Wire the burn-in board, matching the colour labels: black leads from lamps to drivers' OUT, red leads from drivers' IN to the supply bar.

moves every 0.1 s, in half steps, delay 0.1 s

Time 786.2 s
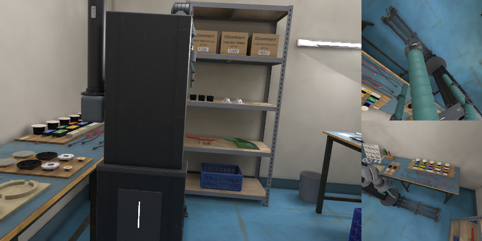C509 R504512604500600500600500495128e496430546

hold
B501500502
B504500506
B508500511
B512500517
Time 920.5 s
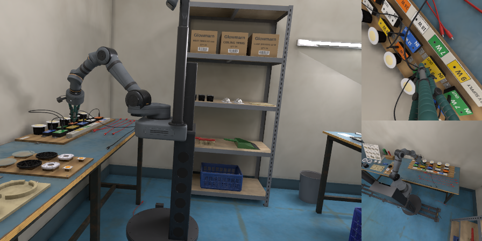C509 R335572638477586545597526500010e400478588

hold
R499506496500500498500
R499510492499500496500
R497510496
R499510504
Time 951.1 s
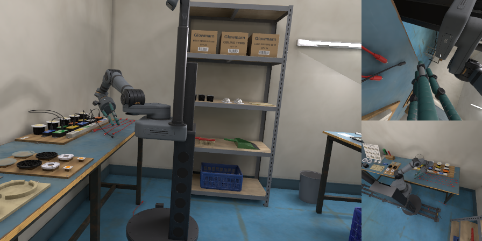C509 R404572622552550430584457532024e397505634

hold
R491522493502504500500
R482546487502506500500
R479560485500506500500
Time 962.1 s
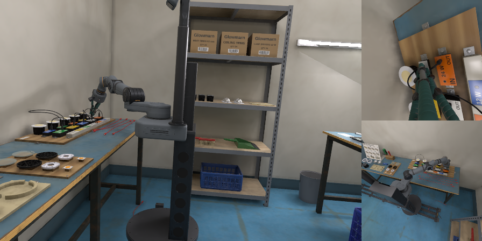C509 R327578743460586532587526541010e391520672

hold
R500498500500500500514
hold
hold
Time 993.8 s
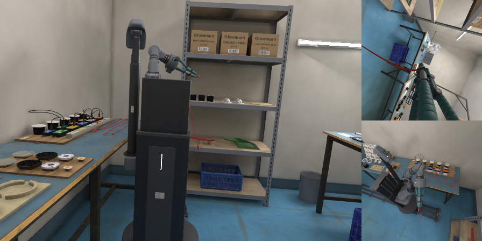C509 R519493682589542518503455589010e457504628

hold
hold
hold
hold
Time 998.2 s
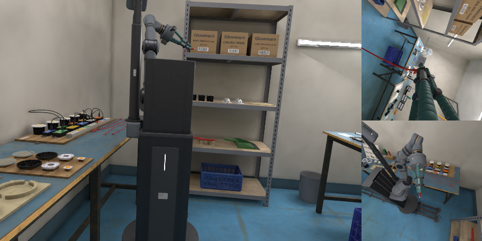C509 R504448685585542531490455589010e449459622

B497500557
B497500562
B496501566
B496502570
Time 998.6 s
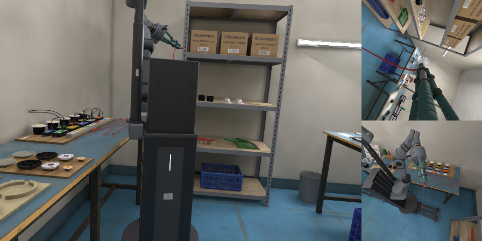C509 R485448686578542546474455585010e442459613

B496502573
B496501576
B496502579
B496503580
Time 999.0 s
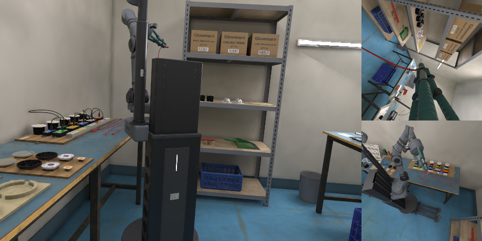C509 R460448681566542562456455577010e435459601

B496502582
B496503582
B496504583
B496503583
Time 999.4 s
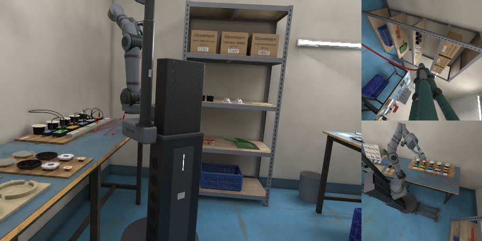C509 R438448672550542575440455566010e431459589

B497503583
B498504581
B497504579
B497504576
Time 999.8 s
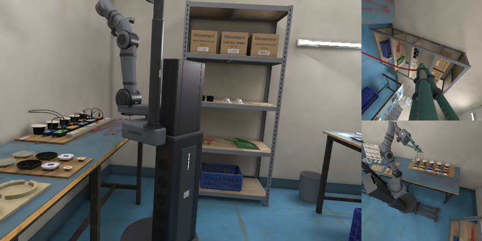C509 R412448652527542586424455546010e429459570

B498504573
B499503570
B499503567
B499503562
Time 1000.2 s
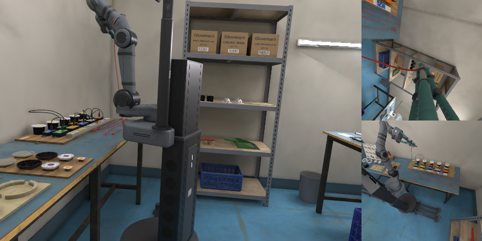C509 R396448633507542590415455528010e431459556

B499503556
B499502551
B500502546
B500502540
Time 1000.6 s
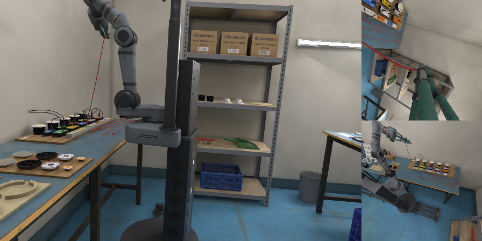C509 R387447616492542590412455513010e434459547

B500502534
B500501528
B499501521
B500501515
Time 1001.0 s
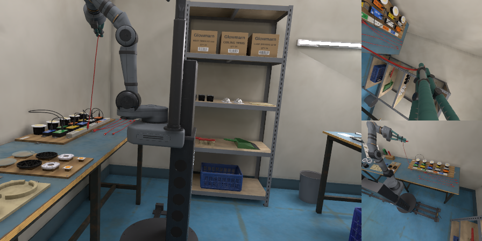C509 R383448606483542589411455504010e436459542

B501500508
hold
hold
hold
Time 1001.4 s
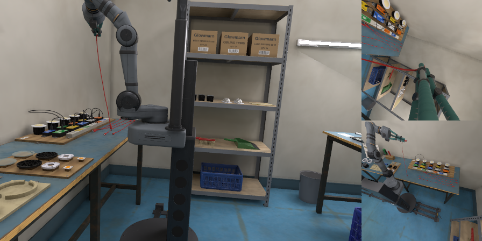C509 R382448604481542589411455503010e436459541

hold
hold
hold
hold
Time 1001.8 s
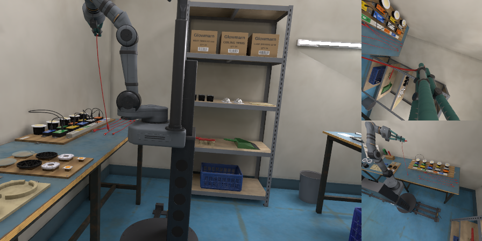C509 R382448604481542589411455503010e436459541

hold
hold
hold
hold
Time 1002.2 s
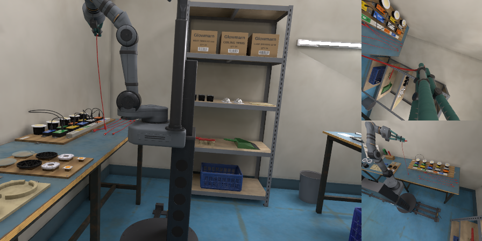C509 R382448604481542589411455503010e436459541

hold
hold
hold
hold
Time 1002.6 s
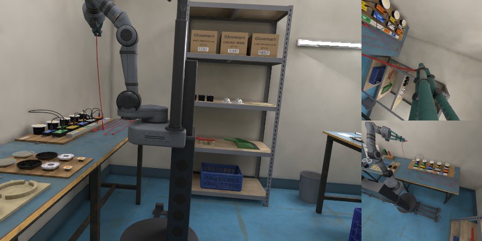C509 R382448604481542589411455503010e436459541

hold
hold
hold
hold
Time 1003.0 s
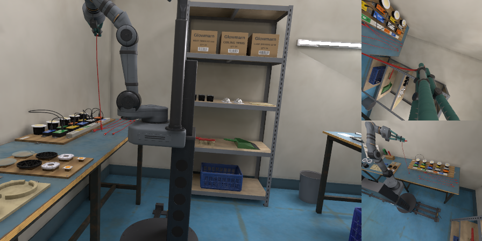C509 R382448604481542589411455503010e436459541

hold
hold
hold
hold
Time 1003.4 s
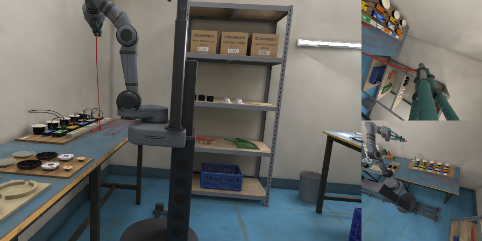C509 R382448604481542589411455503010e436459541

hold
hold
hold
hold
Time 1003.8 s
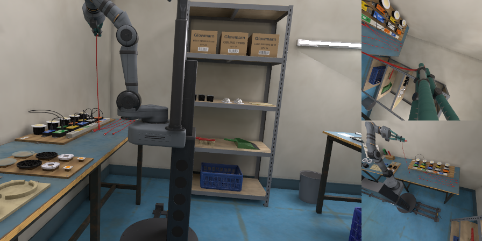C509 R382448604481542589411455503010e436459541

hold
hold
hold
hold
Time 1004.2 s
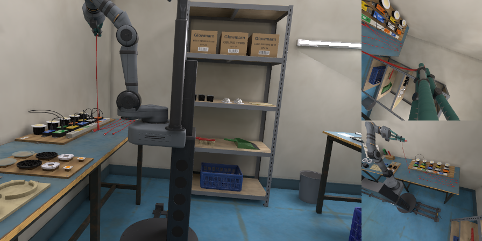C509 R382448604481542589411455503010e436459541

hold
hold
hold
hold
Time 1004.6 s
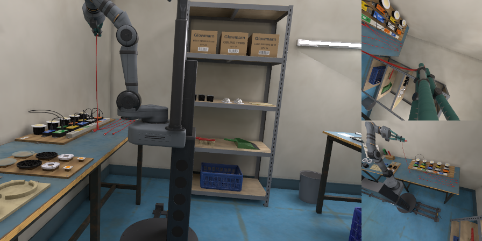C509 R382448604481542589411455503010e436459541

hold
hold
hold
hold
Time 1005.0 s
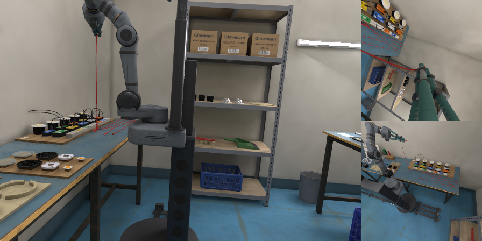C509 R382448604481542589411455503010e436459541

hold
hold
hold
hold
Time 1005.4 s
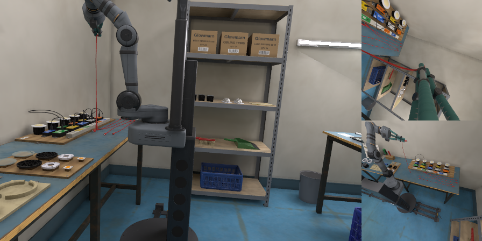C509 R382448604481542589411455503010e436459541

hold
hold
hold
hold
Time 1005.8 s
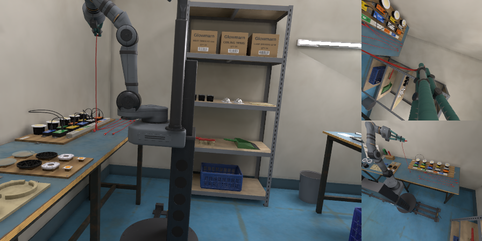C509 R382448604481542589411455503010e436459541

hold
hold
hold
R499502492500498500500
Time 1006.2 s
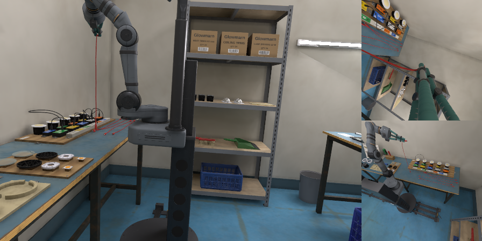C509 R382448604481542589411455503010e436459541

R499506482
R497510468498494498500
R495514454496492499500
R495518442496490499500
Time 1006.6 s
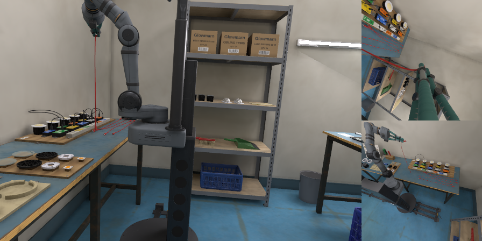C509 R381450597478544587411455499010e439459539

R493520432496488499500
R492522424494486499500
R491524422494486499500
R490526425495486497500
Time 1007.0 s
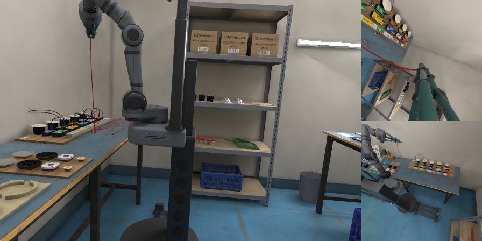C509 R379454583470546584411455493010e442459536

R490524429495486497500
R492520438496488499500
R494516450496490499500
R496512464496492499500
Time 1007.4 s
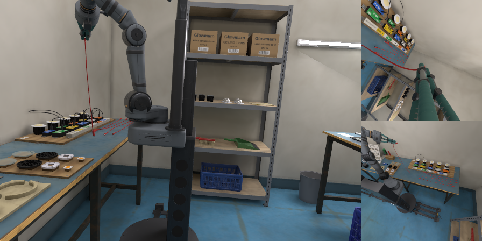C509 R378458568463549579411456486010e445459531

R496508478
R498512490
R500518498
R500520502
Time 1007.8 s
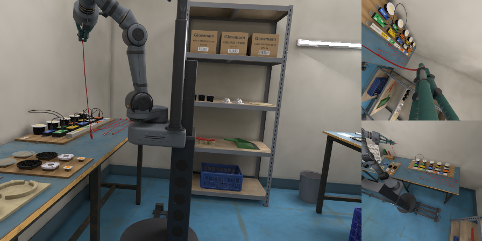C509 R377462564461550578411457484010e447459530

R500520502
R500522500
R498522502498500498500
R488526516491506495500
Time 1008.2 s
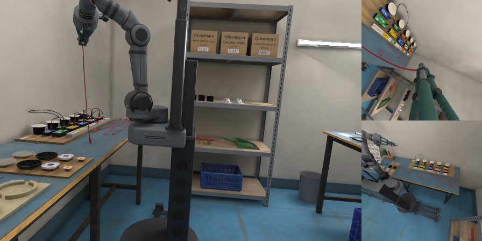C509 R377466564462550577411457484010e449459532

R475534534483514493500
R458550555472522490500
R449564569464526488500
R444570576460528488500
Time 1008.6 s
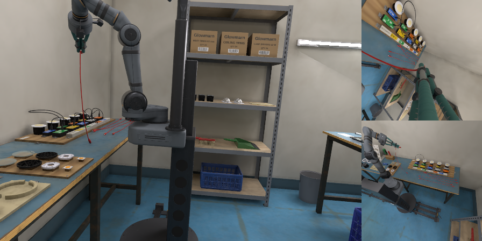C509 R369477575478568570407463507010e433460536

R446568576460530492500
R451568573461530496500
R454568568461532498500
R459568561464534502500
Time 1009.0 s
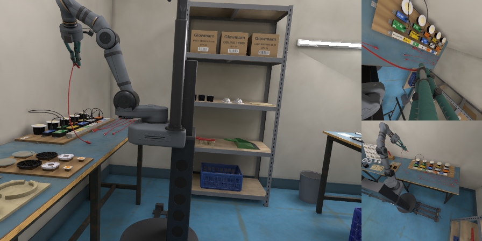C509 R358493591496587549411474539010e407464551

R462570555464538504500
R467568546466538506500
R469568544469538507500
R471570543469540511500
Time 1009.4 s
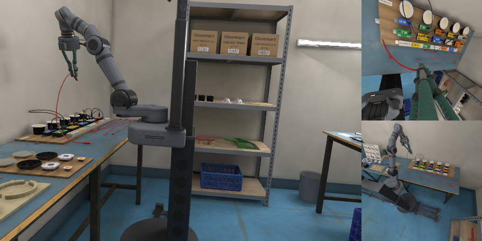C509 R351508603505597525428486568010e393471569

R473568543470540515500
R473568543472540517500
R472568541474540516500
R472568537475540518500
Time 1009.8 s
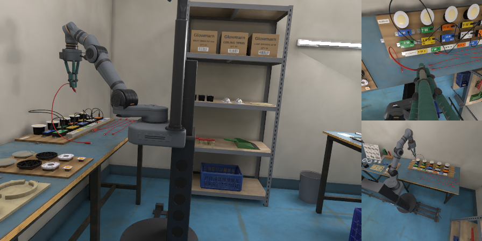C509 R345522611499600505450496587010e389478580

R475566534477542520500
R482562527481544521500e517560528
R485558521485544521500e532558507
R488556516489546520500e534556496
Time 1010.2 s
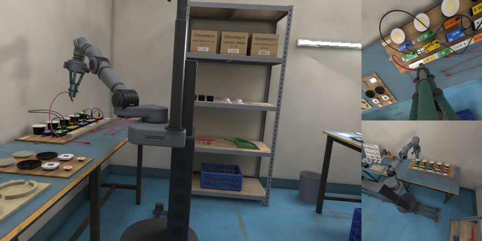C509 R340538619481598490484507598010e391494591

R488554514489546520500
R490554514491546522500e548552484
R490556514493546521500e556546473
R488560512496546523500e560556468
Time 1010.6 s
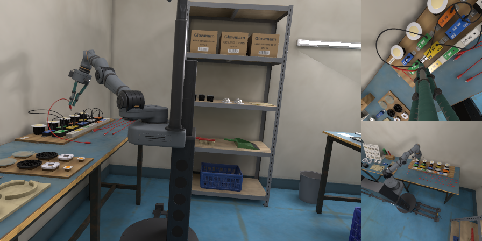C509 R337550622463593492518515597010e401506588

R488568512498544523500e558562470
R491574510499534516500e552554471
R495572507502520510500e539538477
R496562503501510506500e524522488
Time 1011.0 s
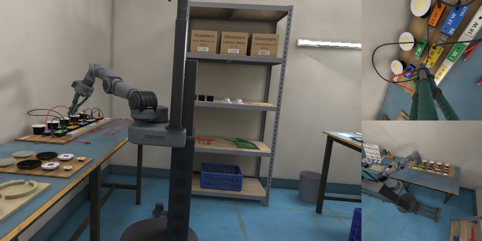C509 R336566625451587502539520590010e411517583

R498542498e515510491
R500520498e504500497
R500506498
hold
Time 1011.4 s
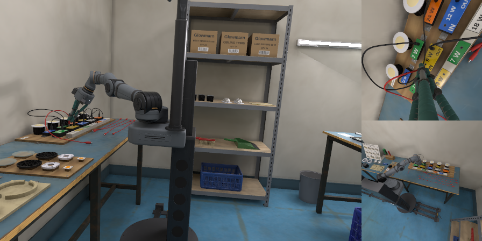C509 R335571625450586503540521589010e413518582

hold
hold
hold
hold
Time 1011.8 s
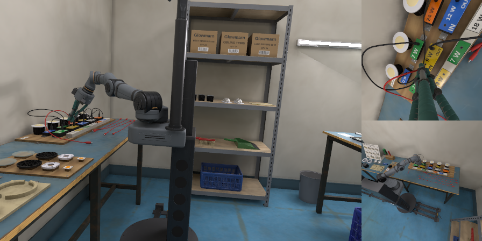C509 R335572625450586503540521589010e413518582

R506504501503500504500e517486495
R512508502503500508500e537468490
R512508500e527476493
R504508501e510488496
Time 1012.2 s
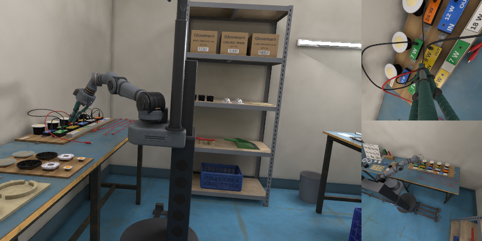C509 R337573625446584504540521589010e418514580

R494508499
R489502498
R492500499
R492502499
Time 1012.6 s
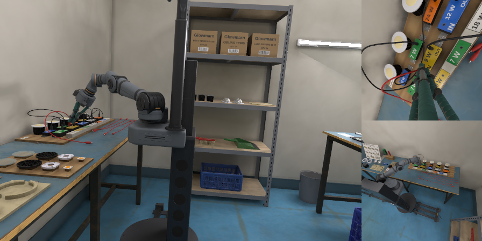C509 R336574625447585504540521589010e417514580

R494506501
R495510505
R498510502
R500508500
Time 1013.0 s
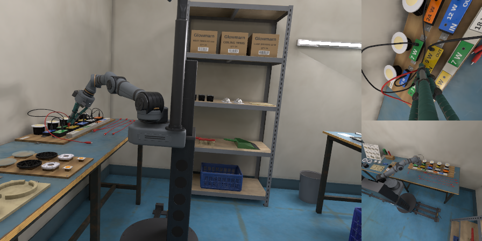C509 R335575625447584504540521589010e416515581

R502510498
hold
hold
hold
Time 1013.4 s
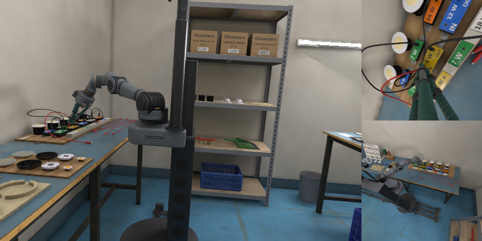C509 R335575625446584504540521589010e416515580

R500522500
R500534498
R502536498
hold
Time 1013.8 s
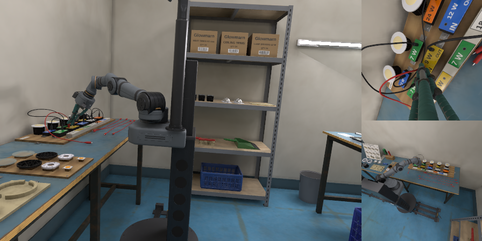C509 R335577625445583505539521590010e417516581

R500514498
R500500498
R500498498
hold
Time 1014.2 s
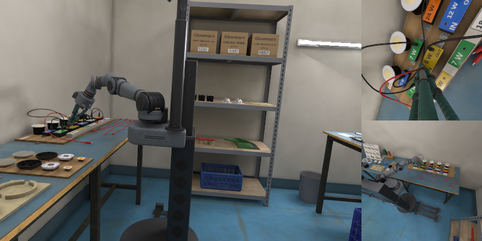C509 R335577625447585504540521589010e416516581

hold
R500498500500500500514
hold
hold
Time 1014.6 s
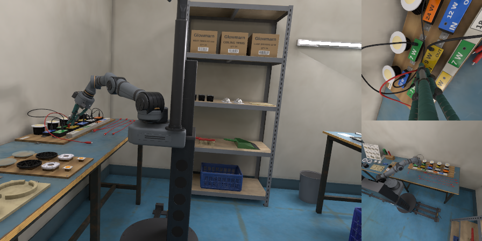C509 R335577625447585504540520589017e416515580

hold
hold
hold
R508488497500500498500
R521468494501502494500
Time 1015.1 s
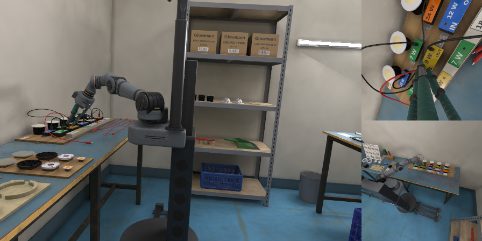C509 R335576625447585504540520589024e416514580

R539444490499504484500
R556422483499506472500
R563420474497508460500e467422481
R564428467496510452500e450428480
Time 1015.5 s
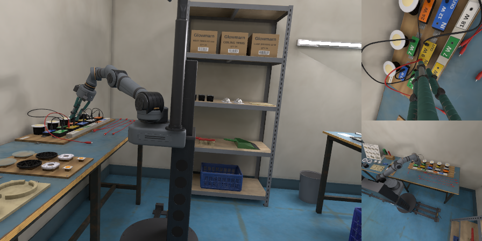C509 R344563622460592506545514588024e414500576

R559448464496510448500e439438484
R558464460496508448500e439456488
R557480454496508448500
R556494448496510448500
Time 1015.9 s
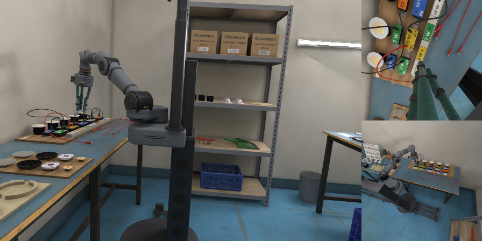C509 R357552613496600505554498584024e403490573

R554508445494510448500
R549518441491510447500
R543526440492508449500
R537536441492508449500
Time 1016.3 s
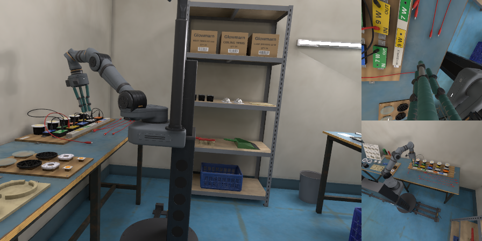C509 R368554601534594499556481581024e392489570

R533544440492508449500
R525550443492508451500
R520550448491508455500
R517544457492506461500
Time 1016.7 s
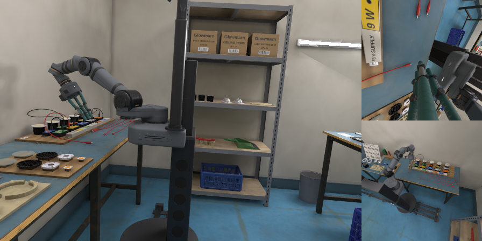C509 R375564588566575491550465579024e377498572

R511534468493504473500
R508524476495504481500
R506514485496502488500
R501506494
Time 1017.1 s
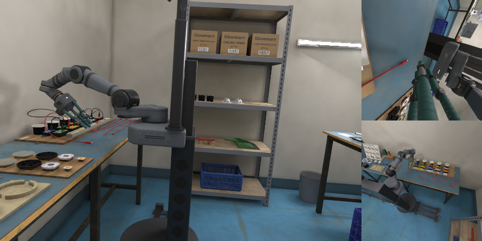C509 R377570582579559486544459580024e370506573

R500502498
hold
hold
R496522490499488496500e486512486
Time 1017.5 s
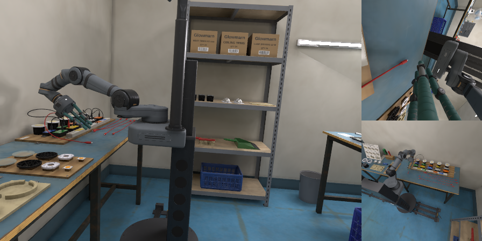C509 R377571581580559486544459580024e370506573

R495544481498476490500e473530470
R494558475500472488500e469550459
R494560479500474490500e475562458
R498554486499482494500
